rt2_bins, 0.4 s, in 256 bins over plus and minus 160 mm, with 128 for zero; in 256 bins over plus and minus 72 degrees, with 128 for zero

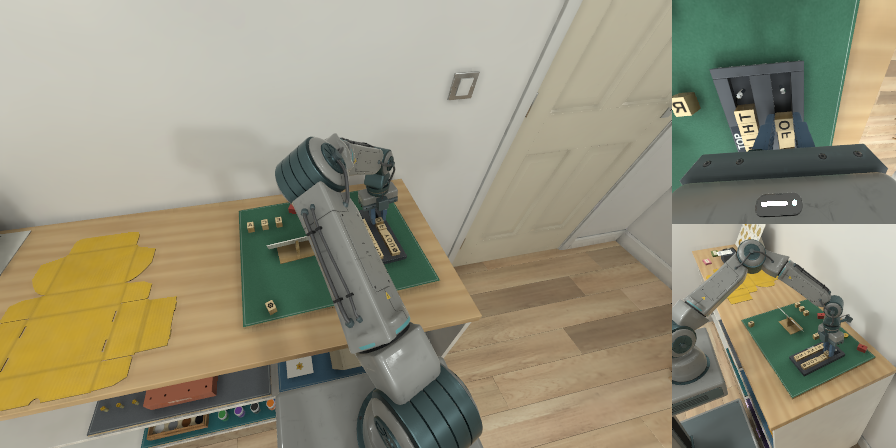R 621 -134 50, -2 -11 -99, 10 -99 11, 25. Base. Camera 2 134 718, 68 -14 -72, -20 -98 0

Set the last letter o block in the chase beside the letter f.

0 127 125 123 137 129 128 220 128 128 128
